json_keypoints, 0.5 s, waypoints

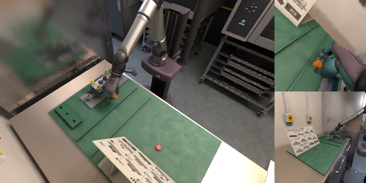R 538 26 95, 0 0 -100, 99 17 0, 19, tips 16 25 125, 23 60 125, 6 58 126, -10 40 59, -21 40 54. Base. Camera 849 449 817, -47 -38 -79, -65 76 2
{"arm": {"points": [537.1, 25.5, 215.1, 518.6, 22.5, 95.0, 556.8, 29.0, 95.2], "thumb": [15.5, 25.4, 124.6], "index": [23.3, 59.9, 125.1], "middle": [5.7, 58.4, 125.9], "ring": [-9.6, 40.3, 59.5], "little": [-20.7, 39.7, 53.7]}, "base": [0.0, 0.0, 0.000]}

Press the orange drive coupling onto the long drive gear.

{"arm": {"points": [497.1, -84.8, 294.0, 485.7, -86.6, 174.0, 508.9, -82.5, 174.1], "thumb": [14.5, 37.4, 121.6], "index": [23.4, 54.9, 123.1], "middle": [5.7, 51.4, 122.9], "ring": [-10.5, 41.9, 56.6], "little": [-21.0, 40.7, 51.8]}, "base": [-0.1, 0.2, 0.000]}
